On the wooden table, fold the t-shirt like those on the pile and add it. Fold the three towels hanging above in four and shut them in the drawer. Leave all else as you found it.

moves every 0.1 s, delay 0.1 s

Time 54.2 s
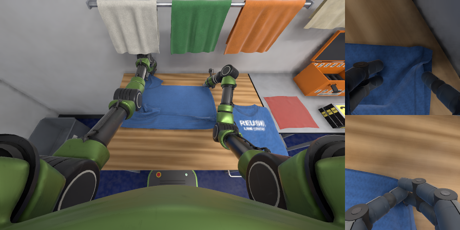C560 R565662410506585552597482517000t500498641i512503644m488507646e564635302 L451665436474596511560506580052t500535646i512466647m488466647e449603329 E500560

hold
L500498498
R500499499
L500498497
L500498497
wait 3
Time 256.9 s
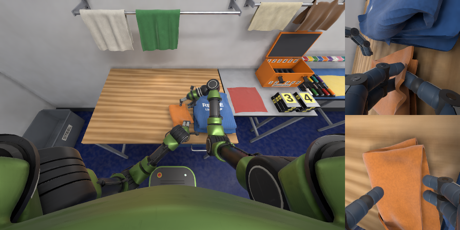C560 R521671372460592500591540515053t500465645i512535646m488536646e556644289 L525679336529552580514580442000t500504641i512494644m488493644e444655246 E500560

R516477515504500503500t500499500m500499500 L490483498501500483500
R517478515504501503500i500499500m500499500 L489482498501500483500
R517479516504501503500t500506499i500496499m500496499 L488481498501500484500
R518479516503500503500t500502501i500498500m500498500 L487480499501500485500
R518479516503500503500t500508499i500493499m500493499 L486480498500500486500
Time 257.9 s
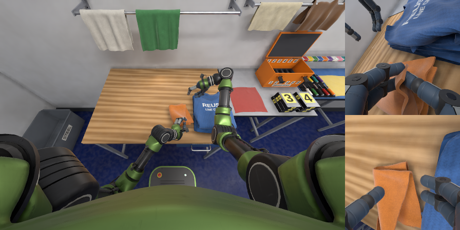C560 R534656384453588507588545518049t500467645i512533646m488532646e562637300 L517665336546538580543570443000t500504641i512495644m488493644e434653234 E500560

Rm500501500
hold
hold
R500499499
hold
hold
R501499499
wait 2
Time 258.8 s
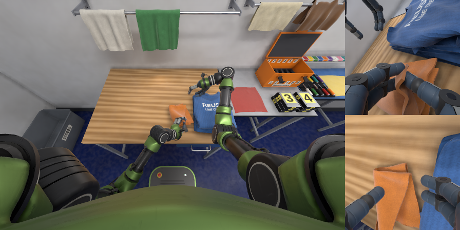C560 R535656385453588508587545518049t500466645i512533646m488533646e563637301 L517665336547536581544570443000t500504641i512495644m488493644e434653232 E500560

hold
L496497499500500497500
L491495499500500494500
R499499499 L485492498500500490500
L480490498500500486500
L476489498500500482500
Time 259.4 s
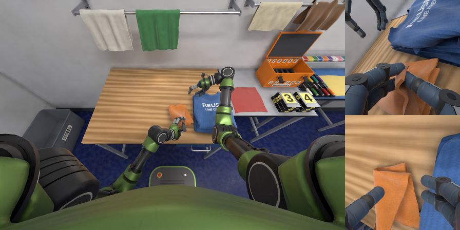C560 R535656385453588508587545518049t500466645i512533646m488533646e563637301 L515664335548534581547568443000t500504641i512495644m488493644e433653230 E500560

L474489498500500480500
L473490498500500479500
L472493499500499479500
L472496499500499480500
L471499499501499480500
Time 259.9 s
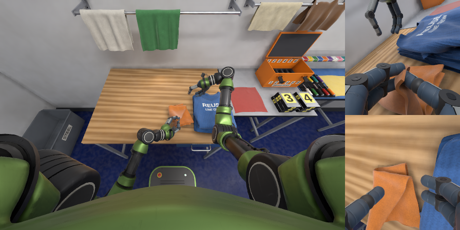C560 R535656385453588508587545518049t500466645i512533646m488533646e563637301 L505660335556522580562553442000t500504641i512495644m488493644e434650220 E500560

L471501498501499481500
L471503498501500482500
L472505498501500482500
L473507498501500483500
L477507498500499485500
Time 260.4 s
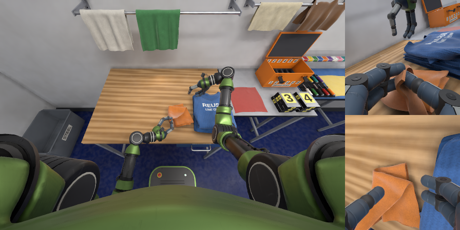C560 R535656385453588508587545518049t500466645i512533646m488533646e563637301 L495660335559507580573537443000t500504641i512495644m488493644e440649214 E500560

L481507499500499488500
L488504499
hold
hold
L499500499
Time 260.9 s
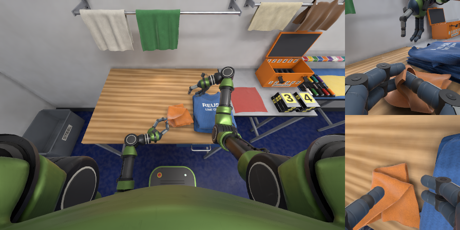C560 R535656385453588508587545518049t500466645i512533646m488533646e563637301 L488662334559498581578525443000t500504641i512495644m488493644e445649213 E500560

hold
hold
L504499501500500503500
L509497503500500507500
L516496507500500512500
L521495509500500517500
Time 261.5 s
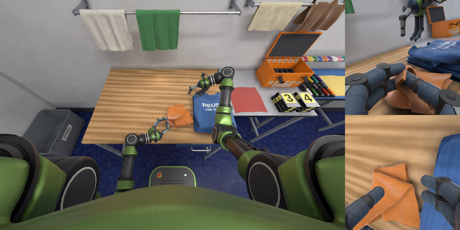C560 R535656385453588508587545518049t500466645i512533646m488533646e563637301 L489662335559500581578528444000t500504641i512495644m488493644e444649214 E500560

L525495512500500520500
L526495512500500521500
L527496513500500522500
L527497513500500522500
L526498514499501522500
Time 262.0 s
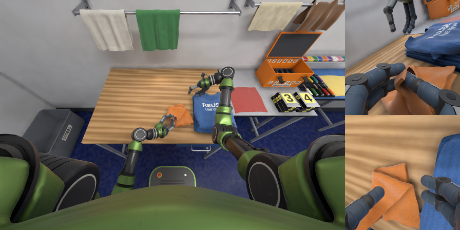C560 R535656385453588508587545518049t500466645i512533646m488533646e563637301 L499661340557516581567547443000t500504641i512495644m488493644e439651219 E500560

L525500515497501522500
L524503515495501522500
L524506515494501521500
L523509515494501521500
L523511514494501521500
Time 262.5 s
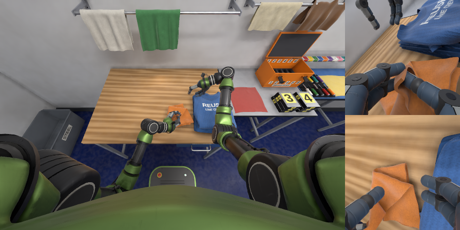C560 R535656385453588508587545518049t500466645i512533646m488533646e563637301 L508663346551535579551562440000t500504641i512495644m488493644e438654233 E500560

L522512512494501522500
L522512510494501522500
L522514508495501522500
L522515506497501521500
L522517503498500521500
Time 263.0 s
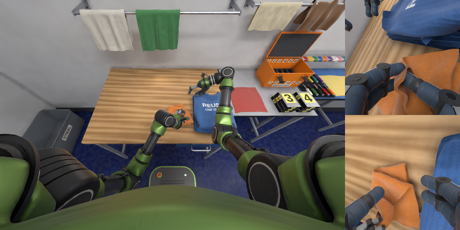C560 R535656385453588508587545518049t500466645i512533646m488533646e563637301 L517669350539554575531569434000t500504641i512495644m488493644e445654249 E500560

L522518502499500521500
L519516501500500519500
L514513500500500515500i500520489
L508508499500500510500
hold
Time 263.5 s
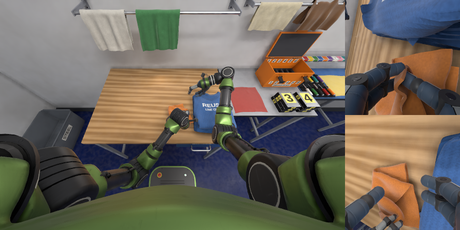C560 R534656385453588508587545518049t500466645i512533646m488533646e563637301 L524676351524563574513574434000t500503641i512495644m488493644e454653258 E500560

L501501499
hold
hold
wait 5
R501498499502500500500 L497495499499497498500
R503496498504500500500 L495489499498493496500
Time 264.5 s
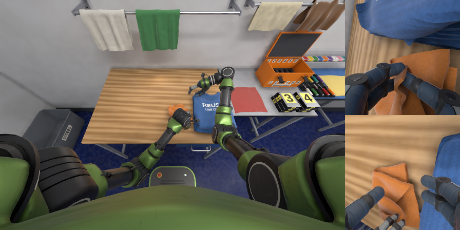C560 R535656385453588508587545518049t500466645i512533646m488533646e563637301 L524676351522564574511574433000t500503641i512495644m488493644e455653260 E500560

R507494497507499500500 L492481499496488493500
R509493496509499500500 L490474500495483490500
R510492495511498500500 L488469501494480488500
R509492495512498500500 L486466502494479487500
R507493494512498500500 L484464502494479487500
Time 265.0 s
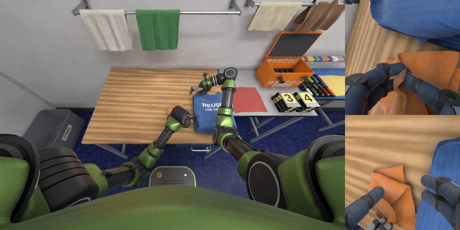C560 R537654384453587515587543523049t500466645i512533646m488533646e564638299 L522670352517565574528569433000t500503641i512495644m488493644e456653260 E500560

R506494494512498500500 L483464503494478487500
R504496494512498500500 L483464503494478487500
R503497494512498499500 L483465504494479487500
R501498495512498498500 L484469504494480485500
R500499495511497497500 L486473504495482483500
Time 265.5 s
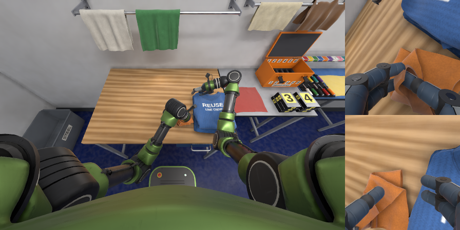C560 R540652383452583528586539532049t500466645i512533646m488533646e564641294 L515656353507569572558556440000t500503641i512495644m488493644e457652264 E500560

R499499495511497497500 L486476504495483481500
R499499495511497496500 L487477505496483480500
R498499494511497496500 L486477506496483480500
R498499495511497496500 L486477507497483480500
R498500494511496496500 L485477508497483480500
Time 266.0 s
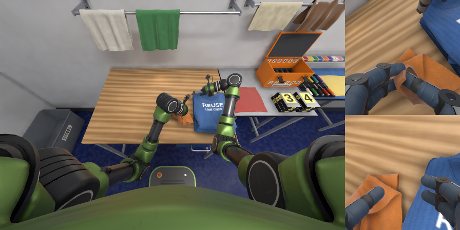C560 R540652382455580538587530540049t500466645i512533646m488533646e563644289 L510647355508572569581535454000t500503641i512495644m488493644e455652265 E500560

R498500494511496496500 L485477509496483480500
R498499494511496496500 L485477510496484480500
R498499494511496497500 L485477510496484480500
R498499494511497497500 L484477511497484481500
R498500494511497496500 L484477511497483481500
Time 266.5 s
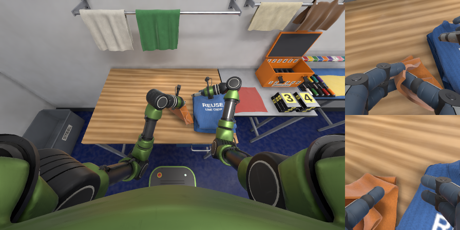C560 R540652380456576548586519548049t500466645i512533646m488533646e562646284 L505638359512573567596509472000t500503641i512495644m488493644e453652267 E500560

R498500494511497496500 L484478511497483480500
R498499494511496496500 L484478511496483480500
R498500494511496496500 L485479510496483480500
R498500494511496496500 L485479510496484481500
R498500494512494495500 L486481510497485482500
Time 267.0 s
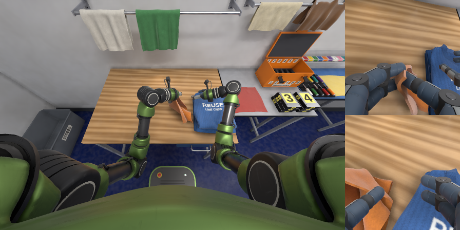C560 R539652378457571557584507554049t500466645i512533646m488533646e561648279 L499630363516573566598483495000t500503641i512496644m488493644e451651268 E500560

R498500494514491493500 L487481509498486482500
R498500495516488491500 L487482509498487483500
R498501495517486489500 L488483509498487484500
R497501495517485489500 L488484510498488485500
R497501495517485489500 L487484510498488485500
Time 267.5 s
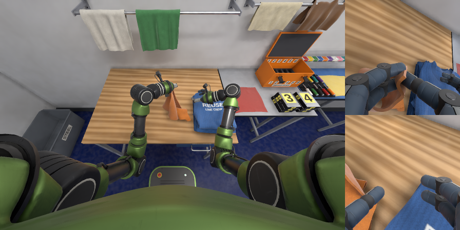C560 R539652377456563564577489563049t500466645i512533646m488533646e560650275 L494623368521571567591461514000t500503641i512496644m488493644e450651269 E500560

R497501495518485489500 L487483510498488486500
R497502495518485488500 L487483510498488485500
R497502495518485488500 L487483511498488485500
R497502495517485488500 L488483511498488485500
R497502495517485488500 L488484511498488485500
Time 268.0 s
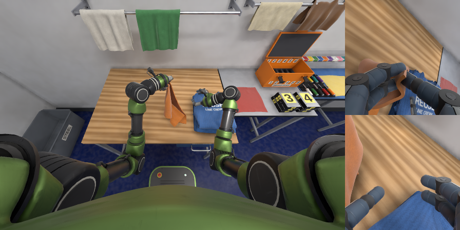C560 R537653375452554569559462571049t500466645i512533646m488533646e559651272 L490617372524569568578445529000t500503641i512496644m488493644e449651271 E500560

R497503495517484488500 L488484511498488486500
R497503495518484488500 L488485511499488486500
R496503495518484489500 L489485510499488485500
R496503496518485489500 L489486509498488485500
R496502496517485489500 L489487509498488485500
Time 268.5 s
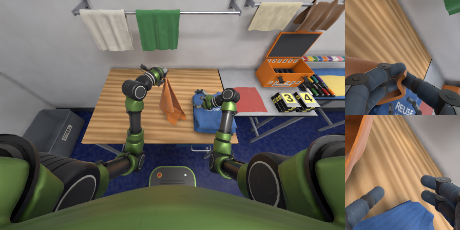C560 R536654374445546570536438569049t500466645i512533646m488533646e558652269 L485611377526566570561432541000t500503641i512496644m488493644e449650273 E500560

R496502496518485488500 L490487509498489485500
R496502496518485488500 L490488508498488485500
R497503496518485488500 L491489508498488486500
R497503497517485489500 L491489507499489485500
R495504496515486493500 L489488508500494484500
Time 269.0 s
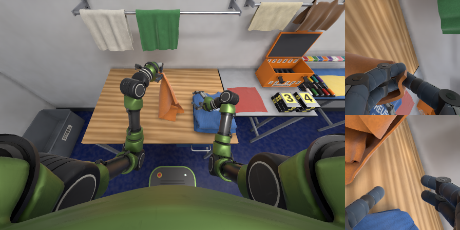C560 R535655373437538568513419557049t500466645i512533646m488533646e558652267 L481606380528563573539424552000t500503641i512496644m488493644e449650275 E500560

R493505496512486497500 L485486510502499481500
R491506494509487501500 L482484513503504479500
R490507495508487503500 L481483513504507478500
R489508495507488505500 L481484512505509477500
R489508495506488505500 L483487510506509477500
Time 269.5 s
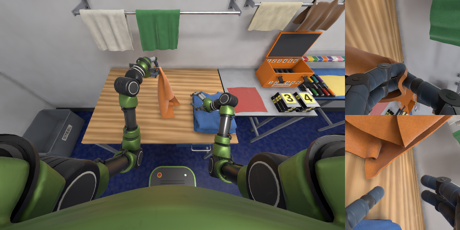C560 R532657371427530561499410544049t500466645i512533646m488533646e557653265 L477601385541554574518416551000t500503641i512496644m488493644e446649276 E500560

R490507496505490505500 L487490507505508480500
R492505496504492504500 L490494504504507484500
R495504498503495503500 L494496502503504489500
hold
hold
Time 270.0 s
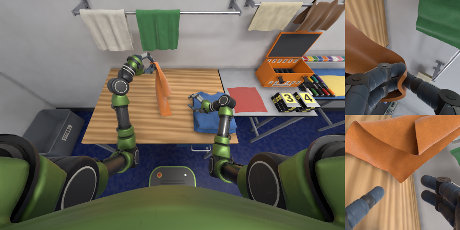C560 R528659370418522552500407538049t500466645i512533646m488533646e558653265 L472597388560537571502411545000t500503641i512496644m488493644e442650276 E500560

hold
hold
hold
hold
hold
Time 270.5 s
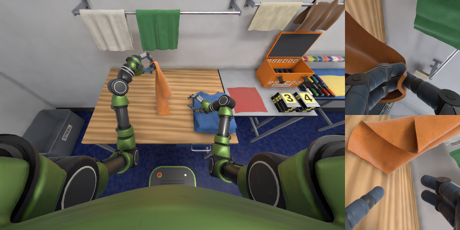C560 R528660370417521552500407537049t500466645i512533646m488533646e558653265 L472597388561535571500410544000t500503641i512496644m488493644e442650275 E500560

L501499498500501500500
hold
hold
hold
hold
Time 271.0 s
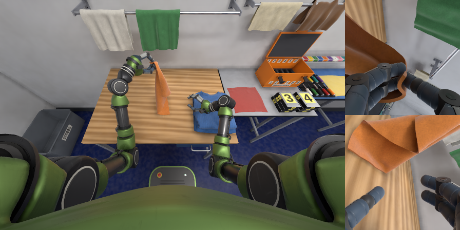C560 R528660370417521552500407537049t500466645i512533646m488533646e558653265 L472597388561535571500410544000t500503641i512496644m488493644e442650275 E500560

hold
R500495499e500496502 L500496499e500496500
R500488499e500489502 L500489499e500489500
R500479499e500480502 L500479499e500480501
R500470499e500474502 L500470498e500473503
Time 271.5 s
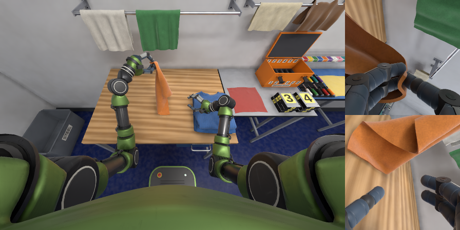C560 R528659370417521552500407537049t500466645i512533646m488533646e558653265 L472597388561535571500410544000t500503641i512496644m488493644e442650275 E500560

R500465498e501471503 L499464498e500470504
R500465498e500470503 L499465498e500469504
R499468499e500470502 L499468499e500470502
R499470499e500470502 L500470499e500470501
R499472499e500470502 L500472499e500471499
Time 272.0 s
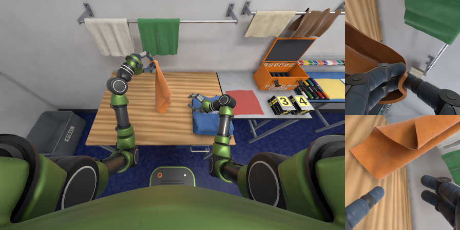C560 R528658370417521552500407537049t500466645i512533646m488533646e558653266 L472595388561535571500410544000t500503641i512496644m488493644e442649276 E500560

R500477499e500471500 L500477499e500472496
hold
hold
L500497498
hold
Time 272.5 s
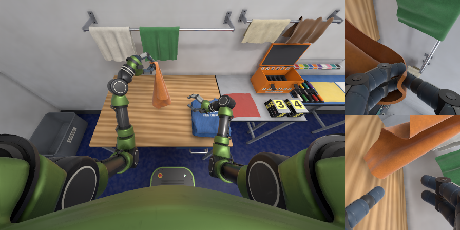C560 R528660370417521552500407537049t500466645i512533646m488533646e558653265 L472598388561535571500410544000t500503641i512496644m488493644e442650275 E500560

hold
hold
hold
hold
hold
